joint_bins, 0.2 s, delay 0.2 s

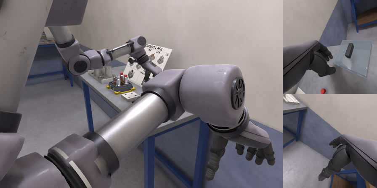R joints -38 21 141 6 -65 18, 283 -312 196, 0 0 -100, 100 0 0, 96, tips 15 -12 123, 26 105 124, 5 106 125, -16 106 122, -40 102 103. L joints 14 16 89 46 -80 -52, 514 285 124, -1 -2 -100, -61 79 -1, 30, tips 15 -24 124, 22 -69 126, 5 -69 125, -11 -40 66, -27 -38 59. Torso joints 660. Base. Camera -48 -494 501, 49 78 -40, 85 -53 -1

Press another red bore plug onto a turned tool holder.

128 128 128 128 128 128 255 128 128 128 128 128 128 128 128 128 128 128 128 128 128 128 140 124 94 126 146 119 79 128 128 128 128 128 128 128 128 128 128 128 128 128 128 128 128 128 128 128
